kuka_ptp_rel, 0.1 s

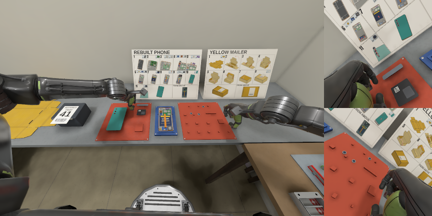R joints 117 80 -123 128 -121 58 -124, 426 -309 62, 0 0 -100, 100 4 0, 22, tips 17 21 106, 17 73 107, 6 44 74, -10 40 66, -21 39 59. L joints 106 43 -117 108 57 -59 81, 536 175 44, 1 1 -100, -100 -4 -1, 11, tips 17 -28 106, 18 -64 107, 6 -43 74, -10 -40 66, -21 -39 59. Torso joints 322. Base. Camera 101 1 487, 69 2 -72, 3 -100 0

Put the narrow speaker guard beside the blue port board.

R: GRIP(22.4)
L: PTP_REL {A1 -0.79, A2 -1.90, A3 0.46, A4 -2.16, A5 -0.03, A6 0.13, A7 0.03}
L: GRIP(8.9)
L: SET_thumb({thumb_x -0.2, thumb_y -3.6, thumb_z -0.5})
L: SET_index({index_x 0.2, index_y 3.2, index_z -1.2})
L: SET_middle({middle_x 0.0, middle_y 1.0, middle_z -2.6})
L: SET_ring({ring_x 0.0, ring_y 0.0, ring_z -1.5})
L: SET_little({little_x -1.1, little_y 0.0, little_z -1.4})
